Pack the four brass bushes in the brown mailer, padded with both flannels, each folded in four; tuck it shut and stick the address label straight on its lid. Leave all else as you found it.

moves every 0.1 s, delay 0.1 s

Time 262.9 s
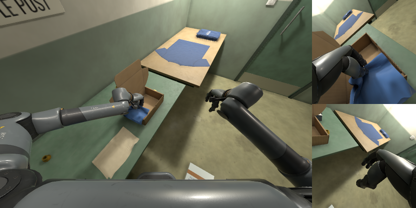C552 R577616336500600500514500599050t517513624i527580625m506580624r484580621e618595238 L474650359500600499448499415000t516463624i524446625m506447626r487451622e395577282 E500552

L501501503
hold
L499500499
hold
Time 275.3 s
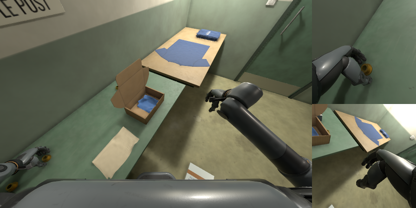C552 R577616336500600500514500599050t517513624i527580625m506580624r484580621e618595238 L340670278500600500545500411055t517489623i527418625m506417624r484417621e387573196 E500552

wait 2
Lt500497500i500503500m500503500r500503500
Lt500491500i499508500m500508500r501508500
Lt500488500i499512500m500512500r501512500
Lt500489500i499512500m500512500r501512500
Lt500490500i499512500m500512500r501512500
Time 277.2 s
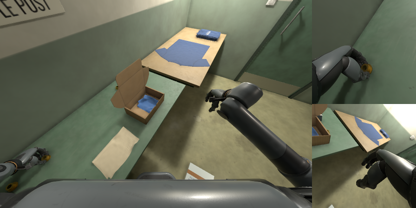C552 R577616336500600500514500599050t517513624i527580625m506580624r484580621e618595237 L340668278500600500545500411022t516473623i525435625m506434625r486441621e387571195 E500552

L506472504e495473499
L511478508499503500500t503482495i499512496m500508497e496480501
L516485511500506500500t503481494i499513496e498489501
L521491515500509499500t503480494
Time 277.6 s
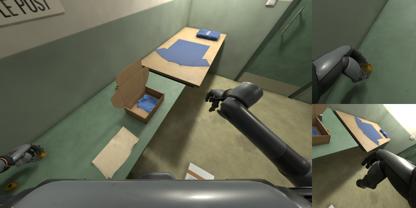C552 R577616336500600500514500599050t517513624i527580625m506580624r484580621e618595238 L342656280499600499543500410022t516473623i525435625m506434625r486442621e385559195 E500552

L524494518500510499500t503479493i499514495m500509496
L527496520500511500500t503480494i499514496
L529497520500511500500
L530497521500512500500t503481494i499513496
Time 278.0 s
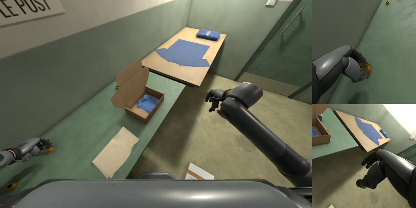C552 R577616336500600500514500599050t517513624i527580625m506580624r484580621e618595238 L352654288500600499530500404021t516473623i525435625m506435625r486442621e384557197 E500552

L531497521500512500500
L532497522500512500500t503482495m500508497
L533497524500513500500i499512496
L534497525500514499500e494505516
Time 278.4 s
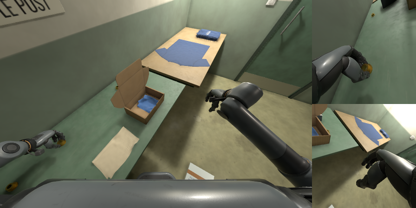C552 R577616336500600500514500599050t517513624i527580625m506580624r484580621e618595238 L366653297500600499512499401021t516473623i525435625m506435625r486442621e381556203 E500552

L536496525500514499500e494505518
L539496522500513500500e494501519
L542496519500513500500e494497521
L545497514500512500500e494491524
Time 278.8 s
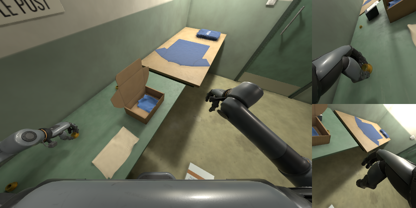C552 R577615336500600500514500599050t517513624i527580625m506580624r484580621e618595238 L382651308500600499491499400022t517473623i525435625m506435625r486442621e378556211 E500552

L547497510500510500500e494485527
L550497507501510499500e496481533
L550497506500509499500e497482534
L546498504500508499500e498505516
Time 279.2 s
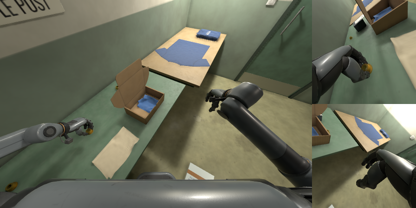C552 R577615336500600500514500599050t517513624i527580625m506580624r484580621e618595238 L402650313500600500474500403022t517473623i525435625m506435625r486442621e375549224 E500552

L541497504500508500500e501545486
L540498503500508500500e507567478
L544497505500509500500e511565486
L549497507500510500500e515559499
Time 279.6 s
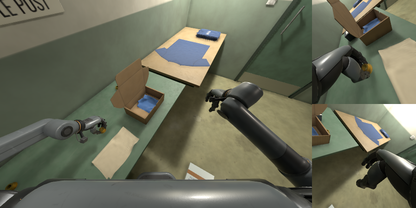C552 R577616336500600500514500599050t517513624i527580625m506580624r484580621e618595238 L421650315500600499463499407022t517473623i525435625m506435625r486442621e376564223 E500552

L550496510500510500500e519556507
L549494513500508500500e524555513
L545491519500505500500e530555519
L540489524e536553525
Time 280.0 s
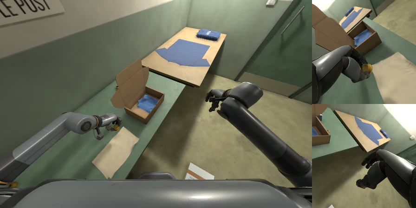C552 R577616336500600500514500599050t517513624i527580625m506580624r484580621e618595237 L442648320499600499450499413022t517473623i525435625m506435625r486442621e384590225 E500552

L536488528e540548528
L535488530501500500500e544542530
L533490531e547534531
L531493531e539522533
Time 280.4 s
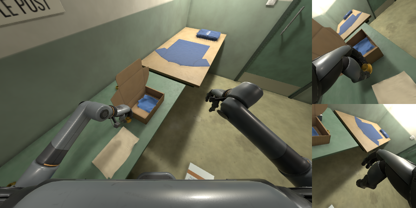C552 R577616336500600500514500599050t517513624i527580625m506580624r484580621e618595238 L459643332500600499449499414022t517473623i525435625m506435625r486442621e402611238 E500552

L528496531m500509496
L526498531
L524499531
L522500530
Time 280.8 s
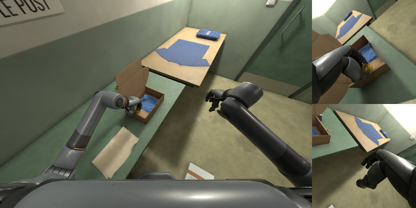C552 R577616336500600500514500599050t517513624i527580625m506580624r484580621e618595238 L471642346499600499449499414022t517473623i525435625m506435625r486442621e415617254 E500552

L522501528
L522502527
L520505526
L517510523
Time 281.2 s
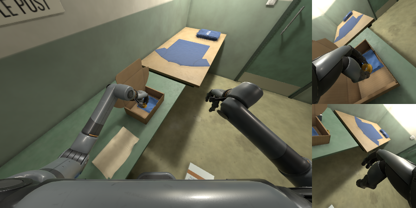C552 R577616336500600500514500599050t517513624i527580625m506580624r484580621e618595238 L481642359499600499449499414022t517473623i525435625m506435625r486442621e423615267 E500552

L514516519
L510521515
L507524511
L505527507
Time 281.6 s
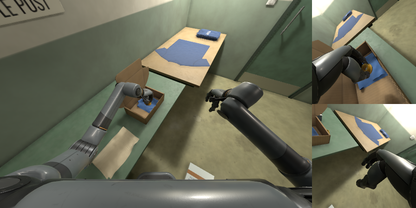C552 R577616336500600500514500599050t517513624i527580625m506580624r484580621e618595238 L488649367500600499449499414022t517473623i525435625m506435625r486442621e430614273 E500552

L503527506
L502522505
L501511502
hold
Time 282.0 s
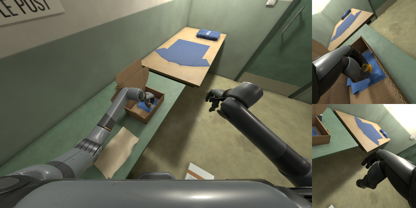C552 R577616336500600500514500599050t517513624i527580625m506580624r484580621e618595238 L489661370500600499449499414022t517473623i525435625m506435625r486442621e433614274 E500552

hold
L500499500
L500500500
L500502500
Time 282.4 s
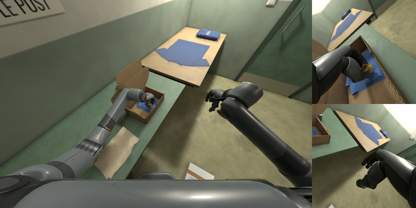C552 R577616336500600500514500599050t517513624i527580625m506580624r484580621e618595238 L490661371500600500449499414022t517473623i525435625m506435625r486442621e433614274 E500552

L501504499
L501505499
L501505499
L500505499
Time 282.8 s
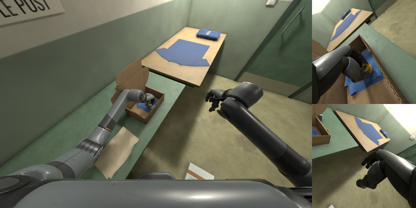C552 R577616336500600500514500599050t517513624i527580625m506580624r484580621e618595238 L490663370500600500449499414022t517473623i525435625m506435625r486442621e434615274 E500552

L500505499
L501505499
L501505499
L501505499
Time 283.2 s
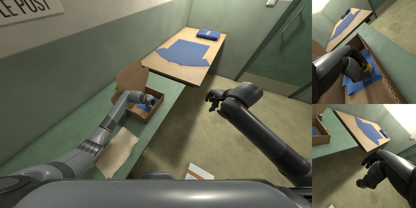C552 R577616336500600500514500599050t517513624i527580625m506580624r484580621e618595238 L490665370500600500449499414022t517473623i525435625m506435625r486442621e434615273 E500552

L500505499
L500505499
L500504499501500499500
hold
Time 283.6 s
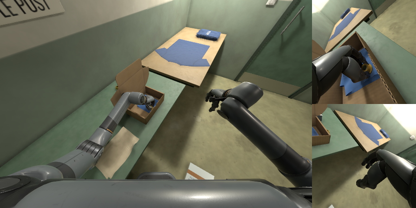C552 R577616336500600500514500599050t517513624i527580625m506580624r484580621e618595238 L490668370500600499449499414022t517473623i525435625m506435625r486442621e435615273 E500552

L500500499500500500500
L500500500
hold
hold
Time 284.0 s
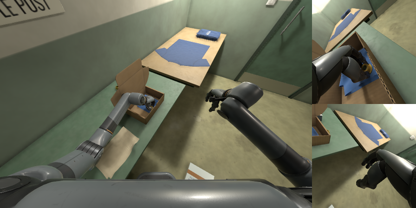C552 R577616336500600500514500599050t517513624i527580625m506580624r484580621e618595238 L490668370500600500449500414022t517473623i525435625m506435625r486442621e435616273 E500552

hold
Lt502482495m500510495
hold
Lt501491498i500506499m500505498
Lt500499500i500499500m500500501
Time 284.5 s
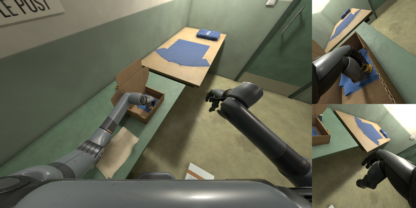C552 R577616336500600500514500599050t517513624i527580625m506580624r484580621e618595238 L490668370500600500449500414022t517473623i525435625m506435625r486442621e435616273 E500552

Lt500501500m500499500r500499500
Lt500501500i500498500m500498500r500498500
Lt500502500i500498500m500497500r500497500
Lt500502500i500498500m500497500r500496500
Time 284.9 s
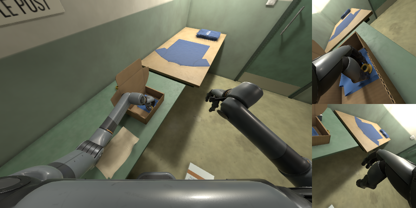C552 R577616336500600500514500599050t517513624i527580625m506580624r484580621e618595238 L490668370500600500449500414026t516475624i525433625m506433625r486440621e435616273 E500552

Lt500509500i501492500m500492500r499491500
Li501491500m500491500r499485500
Lt500506500
Lr499491500
